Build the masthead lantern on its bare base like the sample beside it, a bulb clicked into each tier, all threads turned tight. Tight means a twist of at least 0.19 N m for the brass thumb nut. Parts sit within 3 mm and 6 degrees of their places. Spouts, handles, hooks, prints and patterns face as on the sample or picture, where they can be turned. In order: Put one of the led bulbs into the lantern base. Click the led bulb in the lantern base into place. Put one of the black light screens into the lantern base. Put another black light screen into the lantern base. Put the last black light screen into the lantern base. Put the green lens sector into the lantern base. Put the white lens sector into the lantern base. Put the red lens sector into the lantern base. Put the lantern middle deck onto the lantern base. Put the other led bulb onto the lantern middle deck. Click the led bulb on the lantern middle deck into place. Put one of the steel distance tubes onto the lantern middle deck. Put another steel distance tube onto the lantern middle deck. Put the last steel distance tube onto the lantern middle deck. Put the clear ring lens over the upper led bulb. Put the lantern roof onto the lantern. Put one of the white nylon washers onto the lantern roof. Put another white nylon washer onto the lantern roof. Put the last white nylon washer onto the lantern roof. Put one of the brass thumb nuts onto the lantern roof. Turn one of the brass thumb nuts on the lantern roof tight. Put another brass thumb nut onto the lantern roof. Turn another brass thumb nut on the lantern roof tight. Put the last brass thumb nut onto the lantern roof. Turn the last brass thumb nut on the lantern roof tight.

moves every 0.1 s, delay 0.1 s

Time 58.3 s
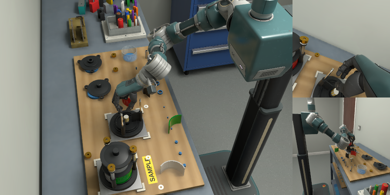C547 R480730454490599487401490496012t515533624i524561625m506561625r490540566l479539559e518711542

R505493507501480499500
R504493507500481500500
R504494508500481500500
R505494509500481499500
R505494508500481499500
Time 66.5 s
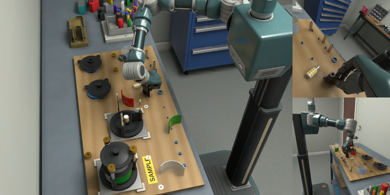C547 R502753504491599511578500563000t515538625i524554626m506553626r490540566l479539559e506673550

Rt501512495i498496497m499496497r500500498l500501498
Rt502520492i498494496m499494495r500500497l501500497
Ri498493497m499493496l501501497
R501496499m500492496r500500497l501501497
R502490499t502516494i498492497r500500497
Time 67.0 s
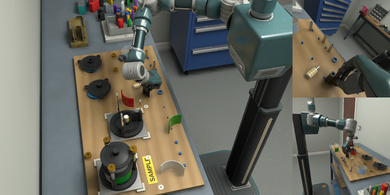C547 R502753504492599511578500563000t515541624i523554625m506553625r490540563l479540556e506673550

R500481497l500500498
R496472493r500500497l500500498
R490466485500501500500e494476488
R484465476500502500500r500501497l500501498e491471478
R480466470e491470470
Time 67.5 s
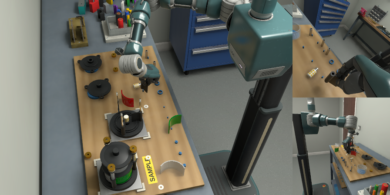C547 R498739498492599510579500561000t515541624i523554625m507553625r491540559l479540553e503663546

R478469467501502500500e492472465
R477471467501502500500r499501499l500501499e494479465
R477471466500502500500e496479462
R477471466499502500500e498481463
R477471466500502501500r500501499e499488462
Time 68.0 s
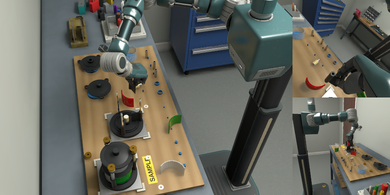C547 R485722480492599511581500559000t515541624i523554625m507553625r490542557l478542551e501651526

R478473468500502501500e500494463
R480476471e501498465
R485483478500501501500e502499472
R492493486
R497499493
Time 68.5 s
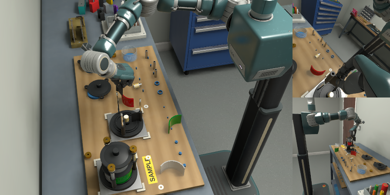C547 R475712467492599511583500556000t515541624i523554625m507553625r490542556l478542551e501649511

hold
R501500499
hold
hold
R501501499501499498500
R501504499504495496500e502500482
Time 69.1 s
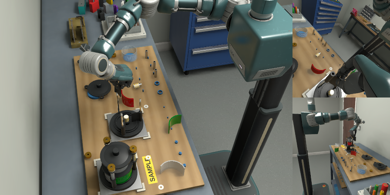C547 R474712467492599511582500557000t515541624i523554625m507553625r490542556l478542551e501649509

R501505498505494495500e504496475
R501504498503496497500e503497482
R501505499e501502492
R501505501
R502505501
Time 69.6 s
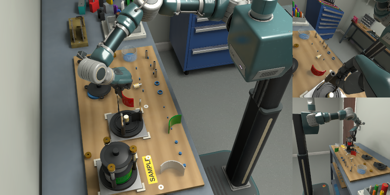C547 R474715466497599516578493562000t515541624i523554625m507553625r490542556l478542551e503648503

R502505500
R502505499
R502505499
R501504499
R501504499
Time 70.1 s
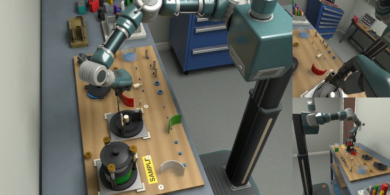C547 R474718467497599516578493562000t515541624i523554625m507553625r490542556l478542551e502650503

R502504499
hold
Rt501515494i499492497r500501499
R501499500
hold
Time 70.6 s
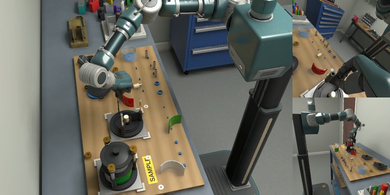C547 R474719466497599516578493562000t515541624i523554625m507553625r490543556l478542551e502651503

hold
R502505499
R502512499
R502520499
R501525500e500514493
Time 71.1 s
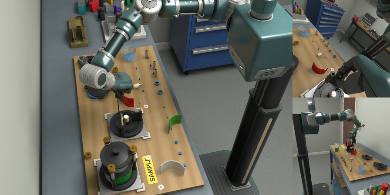C547 R474723467497599516578493562000t515541624i524554625m507553625r490543556l478542551e502654503

R501527500
R502527499
R502527499
R502527500500501500500
R502525500
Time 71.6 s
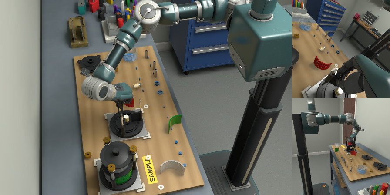C547 R474738467497599516578493562000t515541624i524554625m507553625r490543556l478542551e502663500

R502522499
R501516499m499491495e503510492
R501510499
hold
R502501500
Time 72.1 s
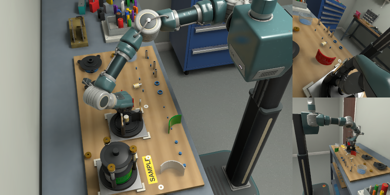C547 R474747467497599516579493561000t515541624i524554625m507553625r490543556l478542551e503668498

R502500500
hold
Rt501512496i499495498m499493497
Rt500504499i500498499m499498499
Rt500499500i500501500m500501500
Rt500499500i500501500m500501500
Rt500498500i500502500m500502500
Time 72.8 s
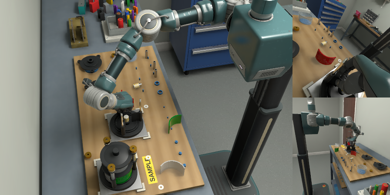C547 R474747467497599516579493561002t515538624i524555625m507554625r490543556l478542551e503668498

Rt500498500i500503500m500502500
Rt500495500i500505500m500506500r500499501l500499501
Rr500499502l500499504
Rm499504500r500498506l500499503
Rr500499504l501499506
R501498499r500497504
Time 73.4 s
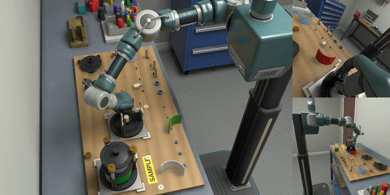C547 R474747467497599516579493561012t515533624i524560625m507560625r490541560l478540554e503668498

R501492499r500498503l501499504
R502483499r500499503l500500502
R502470500r500500502l500500501
R502459500r500500502l500500501e498476506
R508453499499505500500r500501502e498471511
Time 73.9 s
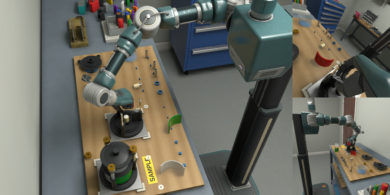C547 R474738467497599516579493561012t515533624i524561625m506561625r490539564l479540559e502660501

R515453498497510500500e498470518
R520462497495514499500
R523474497494517499500
R525483497494518498500
R525488497494518498500
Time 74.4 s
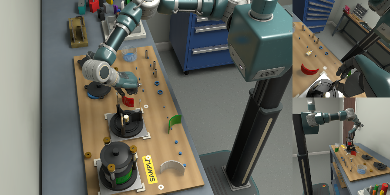C547 R483718465500600508591497542012t515533624i524561625m506561625r490540566l479539560e501648514

R525492496494518499500e500493526
R526495496494517500500
R526499497494517500500
R526504497494518500500
R526508497494518500500e503502528
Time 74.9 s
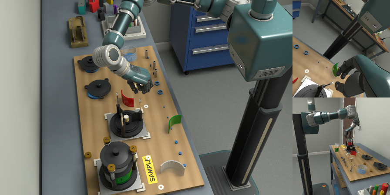C547 R496716463502600496599499511012t515533624i524561625m506561625r490540566l479539560e502646530

R526511496494518500500e504503527
R526515496494518501500e504506526
R526519497494517502500e505507527
R526524497494517502500e505508525
R526527496494518502500e504511520
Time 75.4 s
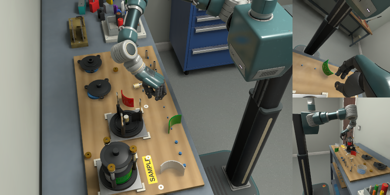C547 R509724461496599486598501479012t515533624i524561625m506561625r490540566l479539560e504648544

R527529496494518503500e504510518
R526530496494517503500e503509513
R525531496494516503500e502508509
R522530496495515502500e500508503
R516524497496510501500e499508500
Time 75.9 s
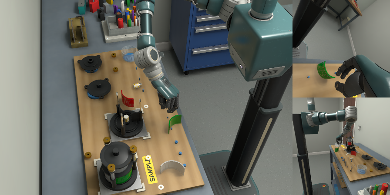C547 R522740459486597479586502449012t515533624i524561625m506561625r490540566l479539560e505652548

R510517498498506501500e499509501
R505510499499503501500e500508502
Re500503502
hold
hold
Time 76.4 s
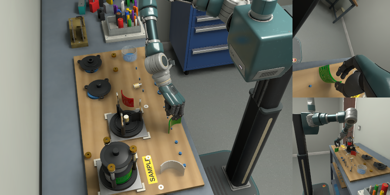C547 R525747459483596477582501442012t515533624i524561625m506561625r490540566l479539560e505654548

hold
hold
R501503499t500496500i500503500m500503500
R501507499
R501511499
R501512499
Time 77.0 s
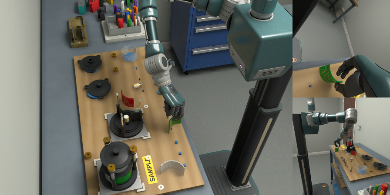C547 R525748459483596477582501443017t515531624i524563625m506563625r490540566l479539560e504655548

R501511500
R501508500
R501504499
hold
R501500499
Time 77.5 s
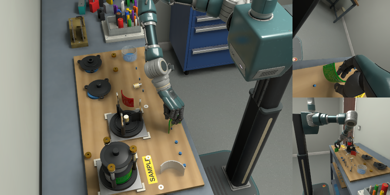C547 R525753459483596477582501443019t515530624i524563625m506563625r490540566l479539560e504659547

hold
Rt500502500i500498500m500498500
Rt500505500i500496500m500496500
Ri500496500
Rt500504500i500495500m500496500
Rt500504500i500495500m500496500
Ri500495500m500496500
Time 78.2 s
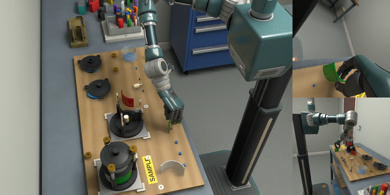C547 R525753459483596477582501443009t515535624i524558625m506559625r490540566l479539560e504659547

Rt500504500i500495500m500496500
Rt500504500i500495500m500496500
Rt500499500i500498500m500495500
Rt500504499i499498499m500499499
Rt501511496i498496498m500497498r500500498l500500498
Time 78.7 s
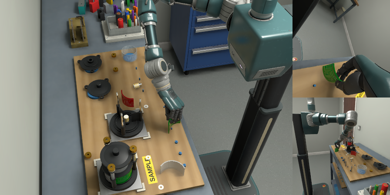C547 R525753459483596477582501443003t515536625i524553626m506554626r490540566l479539560e504659547

Rt502518493i498493497m499496497r500500497
R502499499t502518493m499493496l501500497
R502492499i498491497r500500497
R501483499t501515494r500500497l501501498e502488503
R501470499l501500498
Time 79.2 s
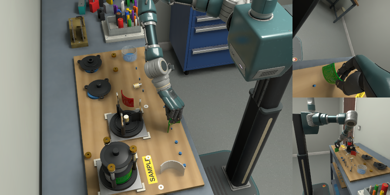C547 R525751459483596477582501442000t515539624i524554626m506554625r490540562l479539557e504656547

R501459499500502500500i498491496r500500497l500500498
R500450499500506500500e511468515
R499447499500509500500t502516494r500500497l500500498e513463513
R497452497500513500500e515461511
R495460496500517500500r499501498l500501498
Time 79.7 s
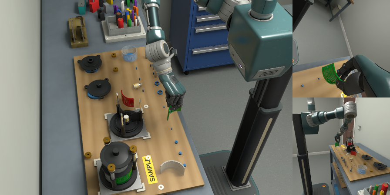C547 R524727458481596478576500435000t515539624i524553625m506554625r491540559l479540554e510638553

R494470496501519500500
R494478497501519500500e513471500
R495486497500519500500r500501499l500501499e511477498
R494491497500519500500e510475492
R495495497500518500500e511471484
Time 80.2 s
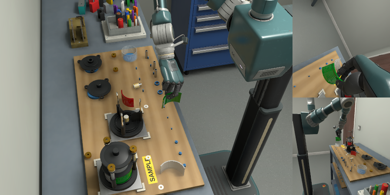C547 R520714457475596486549500413000t515539624i524553625m506554625r490541557l478541552e517621552

R496497497500516500500r500502499e508479487
R497498497500516500500e499502502
R496498497500517500500
R493497497500519500500
R493497497500520501500
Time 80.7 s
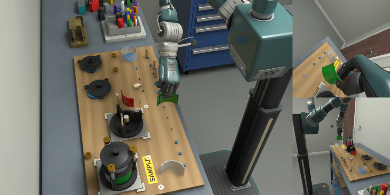C547 R516712457472596494521500402000t515539624i524553625m506554625r490543556l478542551e516623552

R494497496499520501500
R494497496499519500500
R494498496500519500500
R494498496500519500500
R495498496500519500500
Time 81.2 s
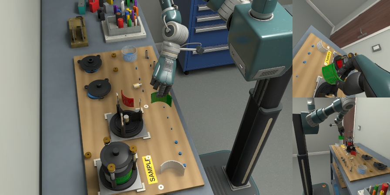C547 R512711456471596504485499401000t515539624i524553625m506554625r490543556l478542551e512630550

R494498497500519500500
R494498497500519501500e496497484
R494498497500519501500
R494498497500519500500
R493498497500519500500
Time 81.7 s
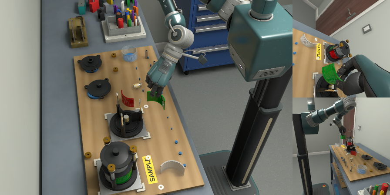C547 R508710455474596513451499413000t515539624i524553625m506554625r490543556l478542551e509629541

R493498497500519500500
R494498498501518500500
R494498497501518500500e498495480
R494498497500519501500e498495480
R493498497500519501500e498497482
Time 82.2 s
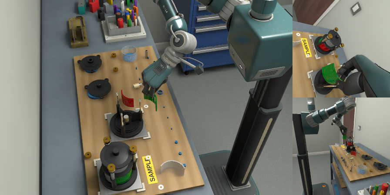C547 R504709454481596521424499435000t515539624i524553625m506554625r490543556l478542551e508627531

R493498498500519500500e499499482
R493498498500519500500
R493498497500519500500
R493498497500519500500
R493498498501519500500
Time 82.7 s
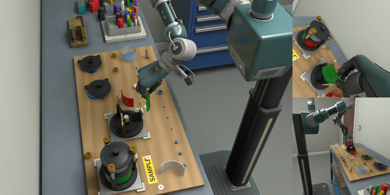C547 R500708453489596525406499465000t515539624i524553625m506554625r490543556l478542551e507628521

R493498498501518500500
R493498498500518500500
R493499498500519500500e501501485
R493499498500519501500
R494499497500519501500
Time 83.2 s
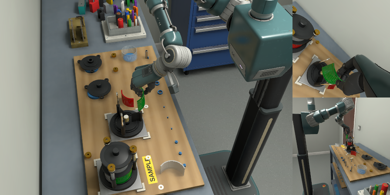C547 R496708453499596528400499500000t515539624i524553625m506554625r490543556l478542551e507628514

R494502498500519500500
R493505498500519500500
R493507498500519500500
R493512498500518500500
R493520499500518500500
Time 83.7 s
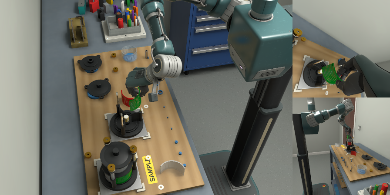C547 R492710452509596526406499535000t515539624i524553625m506554625r490543556l478542551e506634507

R494529499500517500500e496520485
R496538498500513500500
R498538499500508500500
R500530500
R501517500500501500500
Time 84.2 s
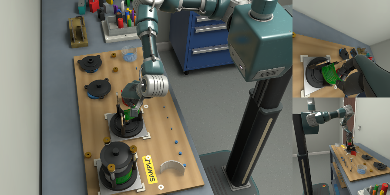C547 R489727452515596523417500556000t515539624i524553625m506554625r490543556l478542551e504645501

R501507499
hold
hold
R502499500
hold
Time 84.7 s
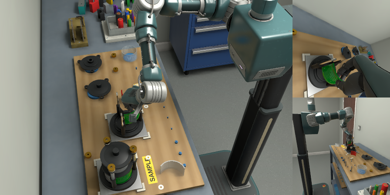C547 R489730452515596523417500556000t515539624i524553625m506554625r490543556l478542551e504647500

hold
R501500500501500502500
R501502501503501505500
R502504501504501507500
R502505500
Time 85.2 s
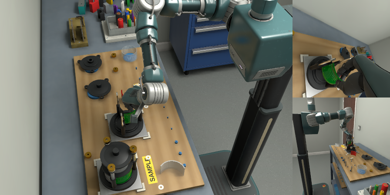C547 R489731452510596526418493556000t515539624i524553625m506554625r490543556l478542551e504647498

R502505500501500502500
R501505500
R501504500
R501502499
hold
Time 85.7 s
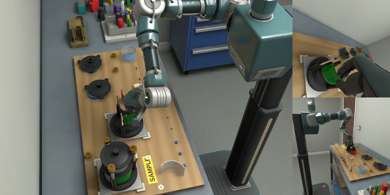C547 R489734452508596527418491556000t515539624i524553625m506554625r490543556l478542551e504649497

hold
hold
R501507500
R501516500
R500524500e500514493
R500526500e499519496
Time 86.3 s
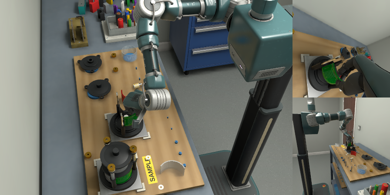C547 R489737452508596527418491556000t515539624i524553625m506554625r490543556l478542551e504651496

R501521500e498522500
R501513500e498519502
R500505500e499510501
R501501500e499505502
Re500501500
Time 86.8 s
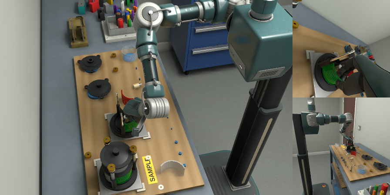C547 R489746453508596527418491556000t515539624i524553625m506554625r490543556l478542551e503660496

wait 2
Rt501511496i498493497m500495498
Rt500504499i499498499m500498499
Rt500499500i500501500m500501500
Rt500499500i500501500m500501500
Rt500498500i500502500m500502500
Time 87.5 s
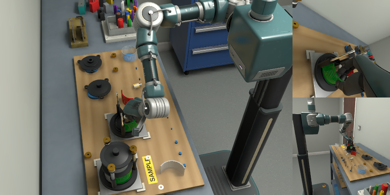C547 R489746453508596527418491556004t515536624i524555625m506556625r490543556l478542551e503659496

Rt500498500i500502500m500502500
Rt500497500i500503500m500503500
Rt500498500i500504500r500499501l500499501
Ri500504500m500502500r500499502l500499504
Rm500502500r500498506l500499503
R501498500r500499504l501498504
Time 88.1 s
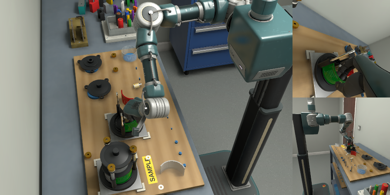C547 R489746453508596527418491556010t515534624i524559625m506559625r490542557l478540554e503659496

R501493500r500498504l501498503
R501485499r500498503l501499503
R501472499r500499503
R503464498500499500500l500500502
R507473494500493499500r500500502
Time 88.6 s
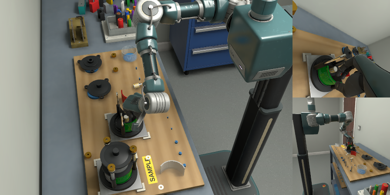C547 R489736452508596527417491556011t515534624i524560625m506560625r490539564l479539558e503653498

R512488488500486499500r500500502l500500502
R514498485500482499500
R514502484500482499500r500501501e503494492
R514503485500482499500e503496491
R514504485500482499500e500504497
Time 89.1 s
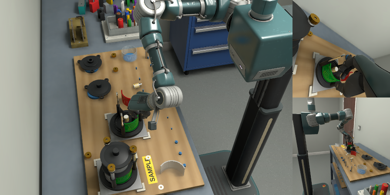C547 R495733445502596528404493529011t515534624i524560625m506560625r490540566l479539560e505649495

R514505486500482499500e498511501
R514505486499482499500e499510499
R514504485499482499500e498509502
R514504485499482499500e498513502
R514505486500482499500e499510500
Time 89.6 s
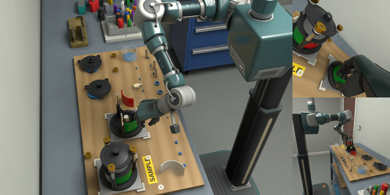C547 R502736437494596527400495495011t515534624i524560625m506560625r490540566l479539560e504654495

R514505486500482499500e500506498
R514505485499482499500e499507501
R514505485499482499500e498512504
R514505486499482499500
R513504486500482499500
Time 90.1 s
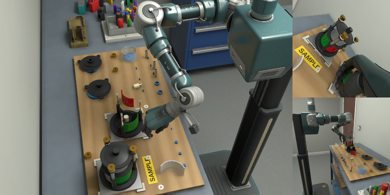C547 R508739430487596524407497463011t515534624i524560625m506560625r490540566l479539560e504659495

R514504486500482499500
R514505486500482499500
R514505486499482499500e499508502
R514505486499482499500e497514506
R513505486499482499500
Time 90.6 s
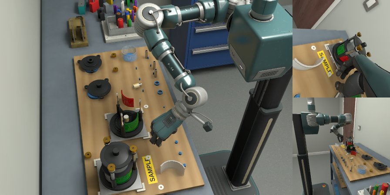C547 R515741422482597518425498434011t515534624i524560625m506560625r490540566l479539560e503662495

R513505486499482499500
R513504486500482499500
R514505486500482499500
R513505486499482499500
R513505486499483498500e499507503
